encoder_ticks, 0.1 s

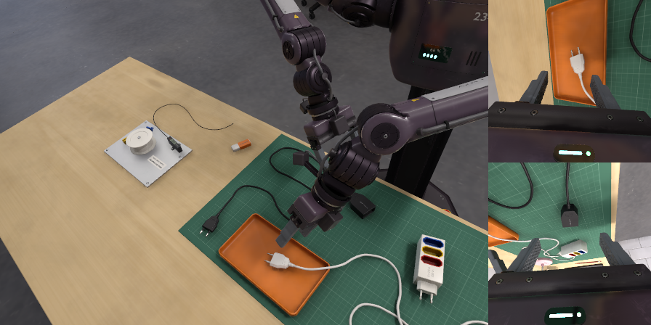R joints -30 118 24 136 -31 9 94, 410 -140 972, 26 51 -82, -89 45 0, 90. L joints 107 -7 -117 62 -41 11 -124, 638 -163 966, 39 -38 -84, -80 30 -51, 65. Torso joints 694. Base. Camera 928 0 1584, -51 -44 -74, -51 85 -15
1710,3385,2317,3597,1696,2153,3113,90,3263,1972,713,2752,1577,2171,633,65,694,0,0,2048

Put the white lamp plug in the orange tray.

1709,3386,2318,3597,1696,2153,3113,90,3309,1983,735,2765,1546,2203,640,70,694,0,0,2048
